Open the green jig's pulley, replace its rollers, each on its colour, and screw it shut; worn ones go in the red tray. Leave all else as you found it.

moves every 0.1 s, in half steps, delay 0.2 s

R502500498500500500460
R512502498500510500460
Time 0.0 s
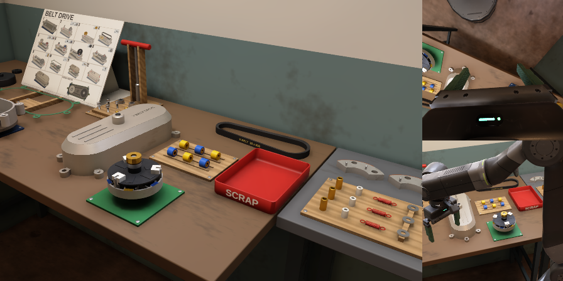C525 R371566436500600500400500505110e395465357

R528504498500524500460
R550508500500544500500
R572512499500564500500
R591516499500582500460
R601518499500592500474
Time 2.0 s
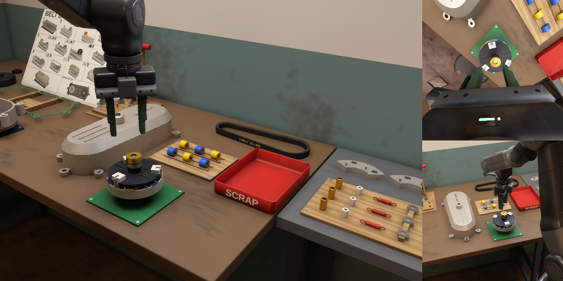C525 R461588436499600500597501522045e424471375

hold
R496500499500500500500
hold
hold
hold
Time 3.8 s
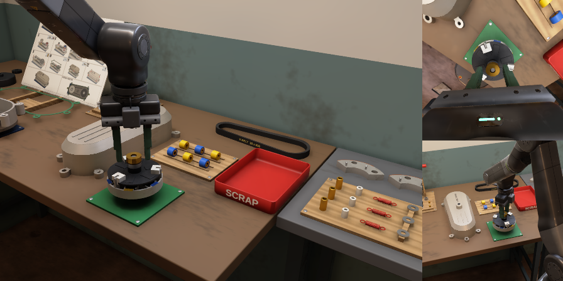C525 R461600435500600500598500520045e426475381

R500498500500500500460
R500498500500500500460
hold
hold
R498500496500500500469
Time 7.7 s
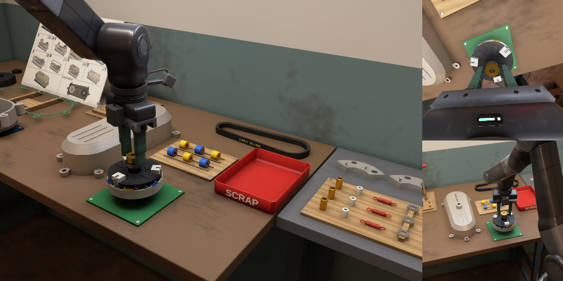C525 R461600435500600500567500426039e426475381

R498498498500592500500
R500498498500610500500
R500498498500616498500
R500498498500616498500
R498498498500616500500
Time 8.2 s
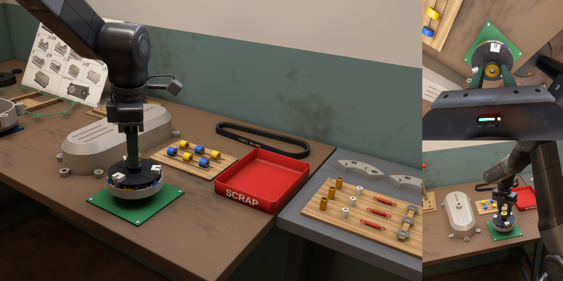C525 R461600436500600500494500400039e426475381

R500498498500616500500
R500500498500616500500
R498500498500616500500
R498498498500616500500
R500498498500616500500
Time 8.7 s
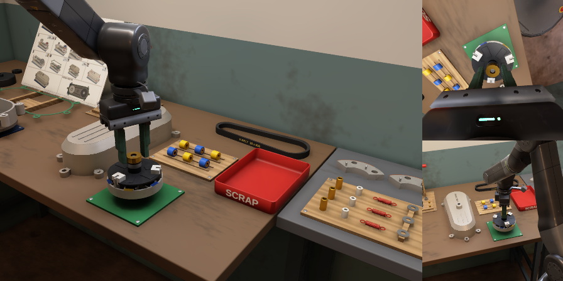C525 R461600436500600500409500459039e426475381

R500498498500616500500
R500498498500616500500
R498498498500616500500
R498498498500616500500
R500500498500616500500
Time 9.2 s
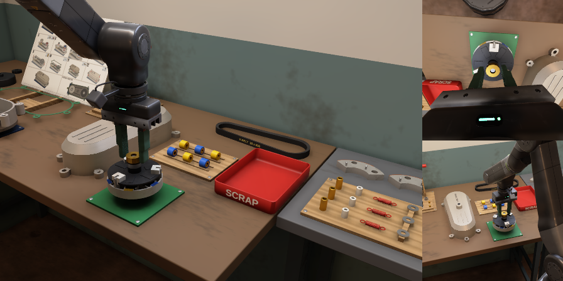C525 R461600436500600500422500562039e426475381

R500500498500616500500
R500498498500616500500
R498498498500616498500
R498498498500616498500
R500498498500614500500
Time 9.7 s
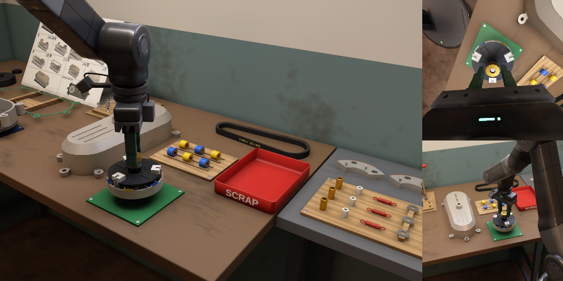C525 R461600436500600500519500598039e426475381

R500498498500614500500
R500500498500616500500
R498500498500608500461
R500498498502568500500
hold
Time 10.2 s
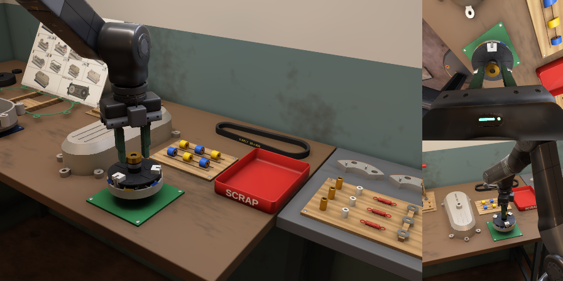C525 R461600436500600500595500531039e426475381

R500498498500504500500
hold
hold
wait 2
R500498498500450500500
R500498498500402500500
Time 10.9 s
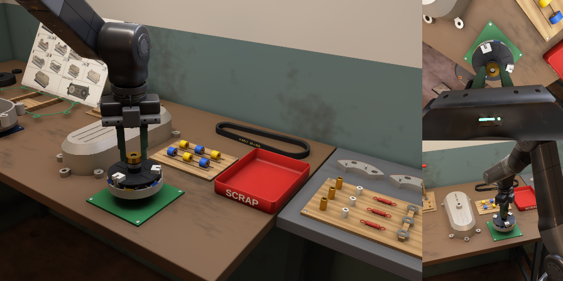C525 R461600436500600500598500520030e426475381

R500498498500386500500
R500498498500384500500
R500498498500384500500
R500498498500384500500
R498498498500384500500
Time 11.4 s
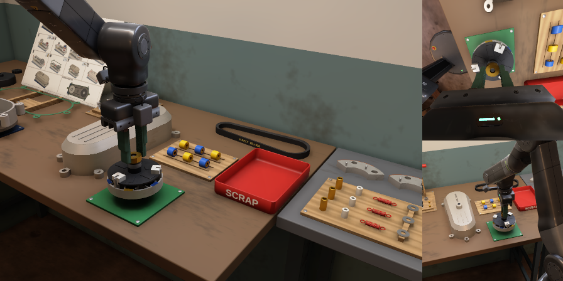C525 R461600436500600500545500589030e426475381

R498498498500384500500
R498498498500384500500
R500498498500384500500
R500498498500384502500
R499498496500384502500
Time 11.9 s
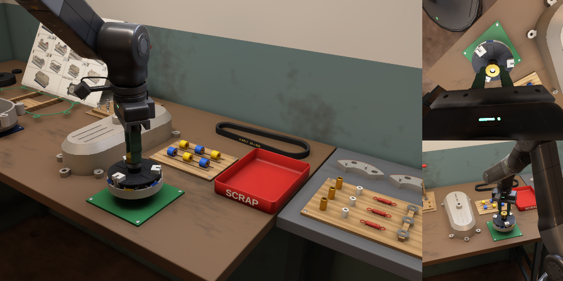C525 R461600436500600500442500581030e426475381

R499498496500384500500
R499498496500384500500
R499498496500384500500
R499498496500384500500
R499498496500384500500
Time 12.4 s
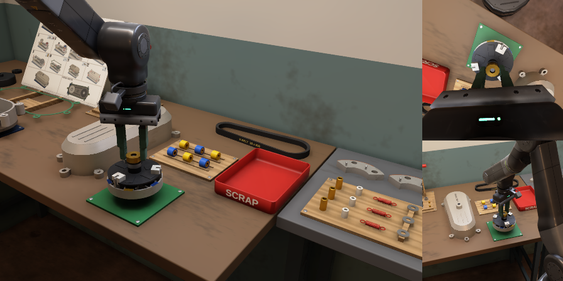C525 R461600436500600500403500475030e426475381

R499498496500384500500
R502498498500384500500
R502498498500384500500
R502498498500384500500
R502498498500384500500
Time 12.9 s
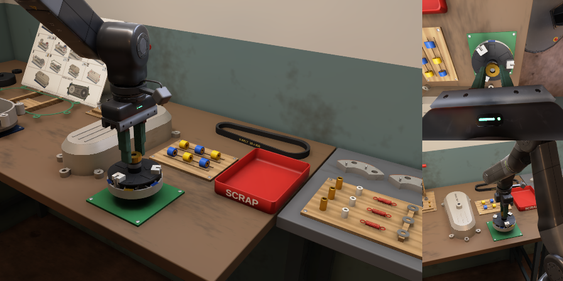C525 R461599436500600500467500406030e426475381

R502498498500384500500
R502498498500392500510
R502498498500432500509
R502498498500476500500
hold
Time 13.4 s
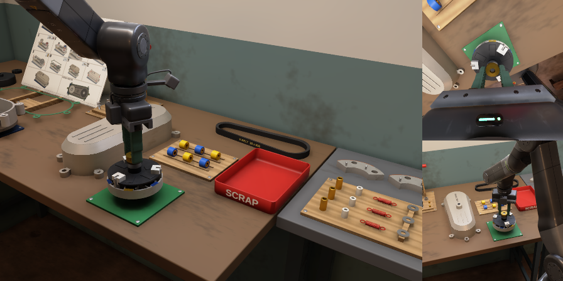C525 R461599436500600500563500423030e426475381

hold
hold
R498500498500508500500
R498500498500548500500
R498498498500592500500
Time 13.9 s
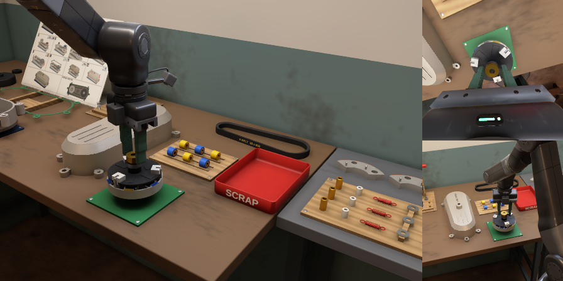C525 R461599436500600500566500425039e426475381

R500498498500612500500
R500498498500616500500
R500498498500616498500
R498498498500616498500
R498500498500616500500
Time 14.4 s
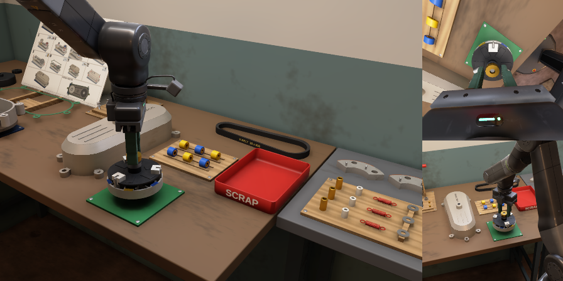C525 R461599436500600500483500401039e426475381

R500500498500616500500
R500498498500616500500
R498498498500616500500
R498498498500616500500
R500498498500616500500
